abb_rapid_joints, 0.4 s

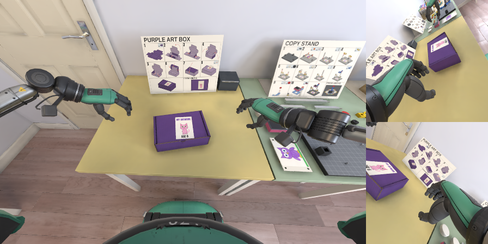R joints 34 96 -51 133 28 -15 55, 447 -241 906, 33 18 -93, 82 44 37, 51, tips 15 14 124, 21 79 125, 4 79 125, -13 80 122, -28 82 109. L joints 39 75 -37 108 -69 58 128, 457 250 908, 5 -14 -99, -37 92 -15, 51, tips 15 -14 124, 21 -79 125, 4 -80 125, -13 -80 121, -28 -82 109. Torso joints 239. Base. Head 0 45. Camera 136 0 1283, 61 0 -79, 0 -100 0
T_ROB_R: MoveAbsJ [34.1,96.5,-51.2,133.3,28.1,-15.2,54.7], vmax, fine, tool0;
T_ROB_R: g_MoveTo 50.7;
T_ROB_R: Set_thumb [15.3,13.6,123.9];
T_ROB_R: Set_index [21.0,79.1,125.3];
T_ROB_R: Set_middle [3.9,79.5,125.3];
T_ROB_R: Set_ring [-12.8,79.6,121.6];
T_ROB_R: Set_little [-27.7,81.9,109.0];
T_ROB_L: MoveAbsJ [39.4,75.0,-36.8,107.9,-68.9,58.2,128.2], vmax, fine, tool0;
T_ROB_L: g_MoveTo 50.5;
T_ROB_L: Set_thumb [15.1,-14.0,124.3];
T_ROB_L: Set_index [20.8,-79.3,125.0];
T_ROB_L: Set_middle [3.8,-79.7,125.3];
T_ROB_L: Set_ring [-12.8,-79.7,121.4];
T_ROB_L: Set_little [-27.7,-81.8,109.3];
Set_torso [239.4];
Set_base [0.0,0.0,0.0];
Set_head [0.1,45.0];

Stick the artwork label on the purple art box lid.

Stop;
